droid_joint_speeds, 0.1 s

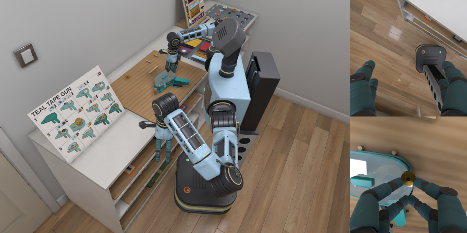R joints 74 108 -82 131 -91 81 -46, 302 -411 67, 0 0 -100, -34 -94 0, 14, tips 19 -15 129, 19 15 129, -19 5 130, -19 -4 130. L joints 168 85 -131 127 -62 115 -44, 302 330 274, 0 0 -100, 0 -100 0, 112, tips 19 66 131, 19 -66 131, -19 -66 131, -19 66 131. Torso joints 626. Base. Camera 279 882 1064, -1 -66 -75, -100 -4 6

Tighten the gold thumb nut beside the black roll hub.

[0.14, -0.16, -0.06, -0.04, -0.01, 0.09, 2.27, 1.00, 0.000, 0.000, 0.000, 0.000, 0.000, 0.000, 0.000, 0.000, 0.000, 0.000, 0.000, 0.000, 0.01, -0.02, 0.01, -0.02, 0.02, 0.01, 0.00, 0.00, 0.000, 0.000, 0.000, 0.000, 0.000, 0.000, 0.000, 0.000, 0.000, 0.000, 0.000, 0.000, -0.008, 0.000, 0.000, 0.00]
